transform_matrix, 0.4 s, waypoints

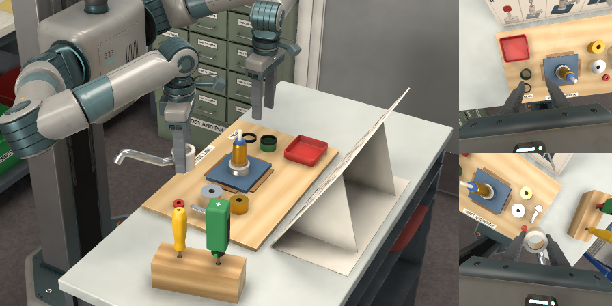R 536 -312 180, 2 1 -100, 39 -92 0, 53. L 561 25 155, 0 0 -100, 1 -100 0, 57. Camera 1344 -1508 1150, -42 72 -55, 86 51 1
right matrix: 0.919 0.394 0.019 0.536 0.394 -0.919 0.007 -0.312 0.020 0.001 -1.000 0.180; gripper: 0.053
left matrix: 1.000 0.012 -0.004 0.561 0.012 -1.000 0.002 0.025 -0.004 -0.002 -1.000 0.155; gripper: 0.057

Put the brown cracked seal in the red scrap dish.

right matrix: 0.919 0.394 0.015 0.536 0.394 -0.919 0.003 -0.312 0.015 0.003 -1.000 0.180; gripper: 0.043
left matrix: 1.000 0.011 -0.004 0.555 0.011 -1.000 0.002 -0.067 -0.004 -0.002 -1.000 0.183; gripper: 0.060
